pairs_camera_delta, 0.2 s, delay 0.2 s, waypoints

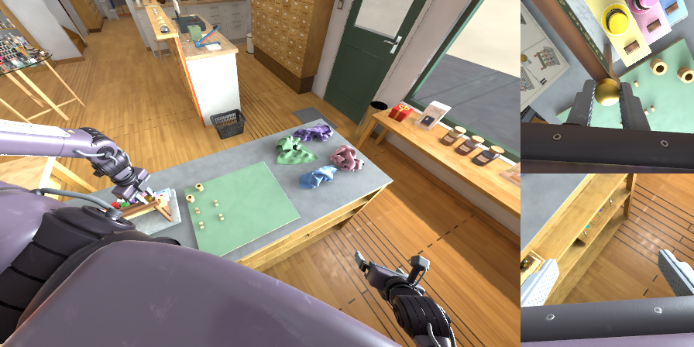R 368 283 542, 26 0 96, 91 32 -25, 110. L -438 94 671, 0 61 79, 23 -77 59, 26. Base. Camera 835, 0 -61 -79

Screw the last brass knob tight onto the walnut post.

R: position x=+1 y=+0 z=+0 rotation rx=+0.1 ry=-0.1 rz=-0.2 | L: position x=+2 y=+1 z=+0 rotation rx=-0.1 ry=+1.5 rz=+1.8 grip=+11 | base forward=+0 left=+0 turn_left=+0.0
